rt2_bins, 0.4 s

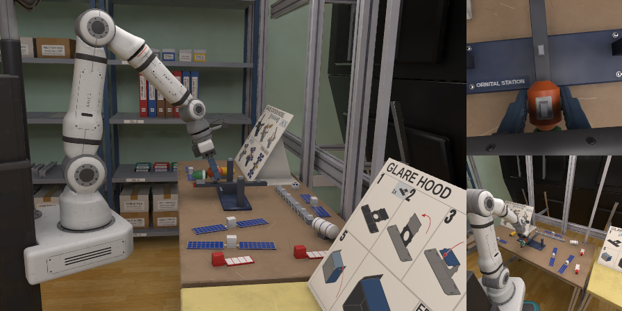R 463 -98 83, 31 -18 -93, -50 -87 1, 38. Base. Camera -297 -1170 429, 60 77 -21, 79 -61 2

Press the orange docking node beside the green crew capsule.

0 129 127 124 128 128 128 190 128 128 128
